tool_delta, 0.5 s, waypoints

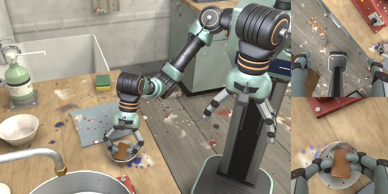R -75 690 663, -13 91 -38, -99 -8 14, 27, tips 0 -21 130, 12 19 129, -12 27 131. L 212 422 492, 1 100 0, -89 0 46, 126, tips 0 75 145, 12 -74 147, -12 -74 147. Camera 716, 0 57 82, 100 0 0

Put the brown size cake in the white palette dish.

R501501501500500500509t500495500i500505500m500505500 L500500500500500500500
